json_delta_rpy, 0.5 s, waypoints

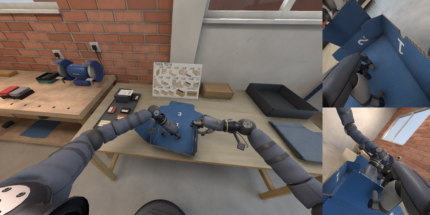R 493 -90 137, 7 59 -80, 9 80 60, 17, tips 17 25 106, 17 69 107, 6 44 74, -10 40 66, -21 39 60. L 505 32 9, 1 -1 -100, 4 100 -1, 39, tips 15 -10 115, 15 -84 117, 6 -43 74, -10 -40 66, -21 -39 60. Base. Head 11 43. Camera 127 17 617, 72 14 -68, 20 -98 0

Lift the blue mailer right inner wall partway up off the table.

{"right": {"position": {"x": -1.0, "y": -75.9, "z": 9.5}, "rotation": {"roll": 0.1, "pitch": 0.4, "yaw": 0.3}, "thumb": {"thumb_x": -0.9, "thumb_y": 0.0, "thumb_z": 0.0}, "index": {"index_x": 0.0, "index_y": -4.0, "index_z": 0.0}, "middle": {"middle_x": 0.0, "middle_y": -0.6, "middle_z": -0.3}, "ring": {"ring_x": -0.1, "ring_y": 0.2, "ring_z": 0.0}, "little": {"little_x": -0.5, "little_y": -0.1, "little_z": 0.0}}, "left": {"position": {"x": 0.7, "y": 0.5, "z": -13.9}, "rotation": {"roll": 0.2, "pitch": 0.8, "yaw": -0.4}, "grip": 0.35, "thumb": {"thumb_x": -1.4, "thumb_y": -5.2, "thumb_z": 1.8}, "index": {"index_x": -0.4, "index_y": -1.5, "index_z": 1.5}, "middle": {"middle_x": 0.0, "middle_y": 0.0, "middle_z": 0.1}, "ring": {"ring_x": -0.1, "ring_y": 0.0, "ring_z": 0.0}, "little": {"little_x": -0.1, "little_y": -0.8, "little_z": 0.0}}}
